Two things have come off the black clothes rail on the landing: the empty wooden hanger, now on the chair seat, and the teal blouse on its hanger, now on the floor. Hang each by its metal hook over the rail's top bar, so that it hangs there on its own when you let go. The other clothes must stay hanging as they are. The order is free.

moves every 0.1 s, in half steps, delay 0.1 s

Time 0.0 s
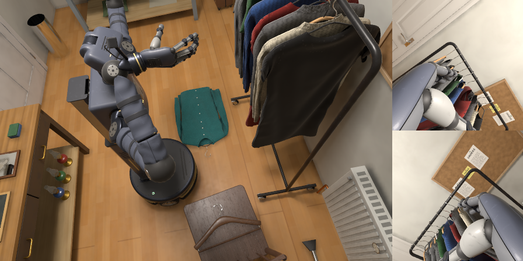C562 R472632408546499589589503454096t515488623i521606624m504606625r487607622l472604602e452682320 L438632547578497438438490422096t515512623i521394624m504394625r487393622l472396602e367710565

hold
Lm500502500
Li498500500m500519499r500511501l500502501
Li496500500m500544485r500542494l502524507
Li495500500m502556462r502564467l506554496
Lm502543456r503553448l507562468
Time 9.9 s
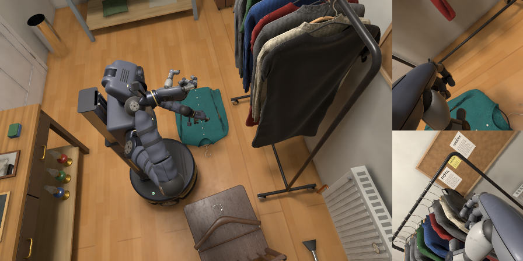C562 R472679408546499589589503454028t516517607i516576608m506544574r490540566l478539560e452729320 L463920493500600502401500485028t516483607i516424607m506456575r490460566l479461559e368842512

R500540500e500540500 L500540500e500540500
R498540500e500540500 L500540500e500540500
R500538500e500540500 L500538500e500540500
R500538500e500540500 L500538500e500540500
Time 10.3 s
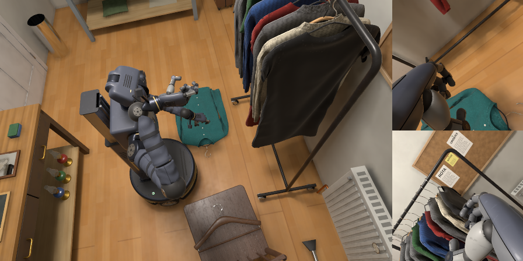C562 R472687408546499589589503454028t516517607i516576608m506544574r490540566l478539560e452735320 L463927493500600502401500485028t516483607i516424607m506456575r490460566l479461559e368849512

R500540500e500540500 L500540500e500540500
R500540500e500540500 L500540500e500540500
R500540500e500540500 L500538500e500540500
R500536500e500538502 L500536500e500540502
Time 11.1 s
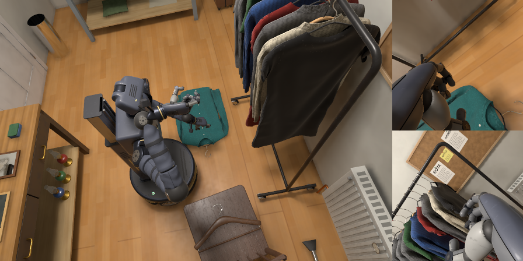C562 R472702408546499589589503454028t516517607i516576608m506544574r490540566l478539560e452752320 L463942493500600503401500485028t516483607i516424607m506456575r490460566l479461559e367867513

hold
hold
hold
hold
R500506500 L500506500
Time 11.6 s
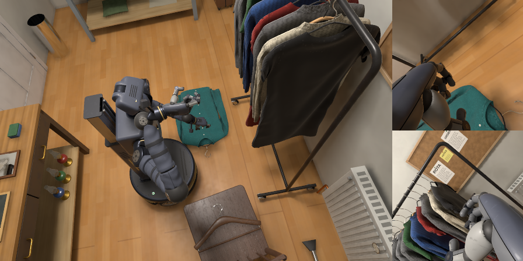C562 R472702408546499589589503454028t516517607i516576608m506544574r490540566l478539560e452752320 L463942493500600502401500485028t516483607i516424607m506456575r490460566l479461559e367867513

R500512500e500512500 L500514500e502512500
R500520500e500522502 L500522500e500524502
R500530502e500530502 L500528500e500532502
R500536502e500536500 L500536500e500538500
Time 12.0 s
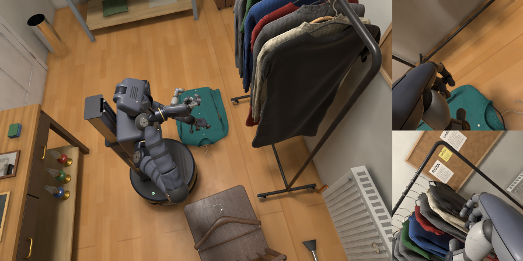C562 R472706408546499589589503454028t516517607i516576608m506544574r490540566l478539560e452757320 L463947493500600502401500485028t516483607i516424607m506456575r490460566l479461559e367871513

R500544500e500542498 L500544500e502542498
R500550498e500548496 L500550500e502544496
R500552498e500548496 L500550500e502544496
R500546500e500544500 L500544500e502542498
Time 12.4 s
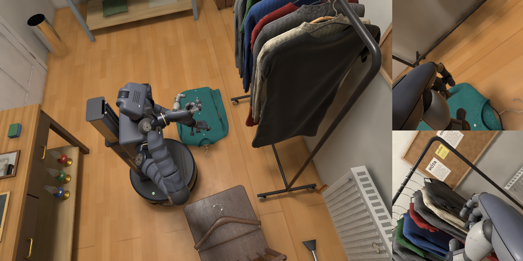C562 R472717408546499589589503454028t516517607i516576608m506544574r490540566l478539560e452767320 L463958493500600502401500485028t516483607i516424607m506456575r490460566l479461559e368881512

R498540502e500540500 L500540500e500540500
R498540502e500540500 L500540500e500540500
R500542500e500542500 L500542500e502542500
R500540500e500540502 L500540500e500542500
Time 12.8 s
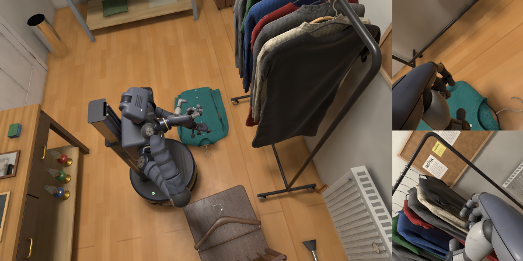C562 R472726408546499589589503454028t516517607i516576608m506544574r490540566l478539560e452776320 L463967493500600502401500485028t516483607i516424607m506456575r490460566l479461559e368889512

R500540500e500540500 L500540500e500542500
R500542500e500542500 L500542500e502542500
R500540500e500542500 L500542500e500542500
R500542500e500542500 L500542500e500542500
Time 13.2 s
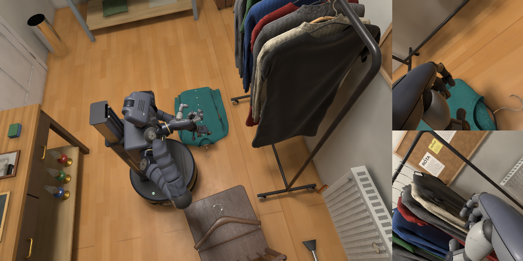C562 R472735408546499589589503454028t516517607i516576608m506544574r490540566l478539560e452785320 L463976493500600503401500485028t516483607i516424607m506456575r490460566l479461559e368899512

R500540500e500542500 L500540500e500542500
R500542500e500542500 L500542500e500542500
R500540500e500540500 L500540500e500542500
R500542500e500542500 L500542500e500542500
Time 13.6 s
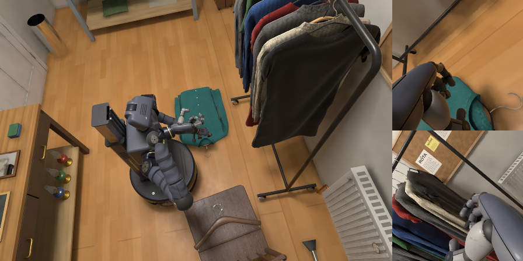C562 R472744408546499589589503454028t516517607i516576608m506544574r490540566l478539560e452794320 L463985493500600503401500485028t516483607i516424607m506456575r490460566l479461559e368908512

R498542500e500542500 L500542500e500542500
R500542500e500542500 L500542500e500542500
R500540500e500542500 L500540500e500542500
R500542500e500542500 L500542500e500542500
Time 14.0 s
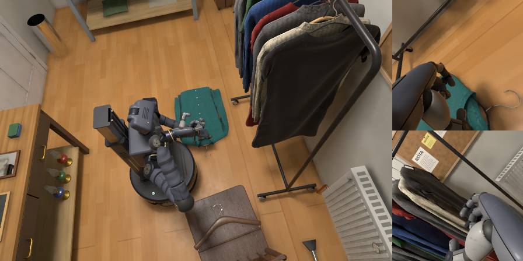C562 R472753408546499589589503454028t516517607i516576608m506544574r490540566l478539560e452803320 L463994493500600502401500485028t516483607i516424607m506456575r490460566l479461559e368917512

R500544500e500542500 L500544500e500542500
R500542500e500542500 L500542500e500542500
R500540500e500542500 L500540500e500542500
R498540500e500542500 L500540500e500542500
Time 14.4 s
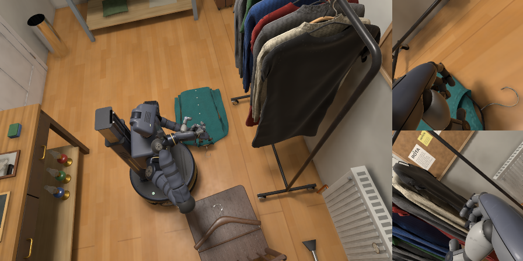C562 R472763408546499589589503454028t516517607i516576608m506544574r490540566l478539560e452813320 L463999493500600502401500485028t516483607i516424607m506456575r490460566l479461559e368926512

R500540500e500542500 L500540500e500542500
R500536500e500540502 L500536500e500540502
R500528500e500534506 L498528500e498538506
R500520500e500524504 L498520500e498528504
